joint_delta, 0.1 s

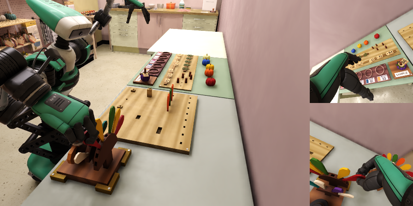R joints 99 90 -31 62 84 -92 -6, 448 -682 183, 13 17 -98, 93 -35 6, 1, tips 14 37 124, 24 52 126, 6 54 125, -10 42 56, -22 42 51. L joints 155 47 -82 91 96 -103 45, 519 196 312, 0 0 -100, -100 0 0, 96, tips 15 12 123, 21 -106 124, 4 -106 125, -13 -107 122, -28 -104 102. Torso joints 86. Base. Camera 602 -1051 502, 2 86 -52, 100 -1 2

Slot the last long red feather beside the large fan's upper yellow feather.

R486515486513524517507499t502515495i498492497m500493497r500500500l501499501 L500499500499500500499500 B500500500
